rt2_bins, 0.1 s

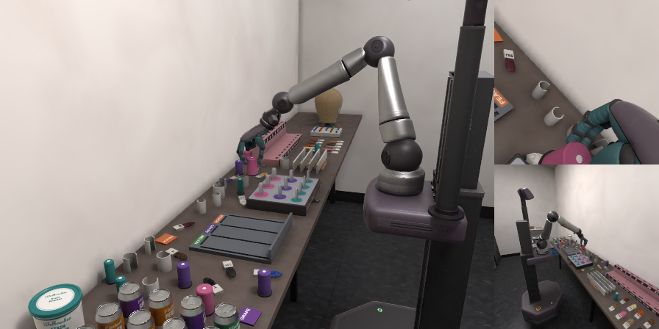R 568 -58 178, 0 0 -100, 98 22 0, 33, tips 15 21 124, 23 68 126, 6 70 126, -10 43 56, -22 42 51. Base. Camera 104 1250 642, 33 -89 -33, -94 -34 -3

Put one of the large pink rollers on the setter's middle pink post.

0 122 114 127 127 129 116 206 128 128 128 128 128 128 128 128 128 128 128 128 128 128 128 128 128 128
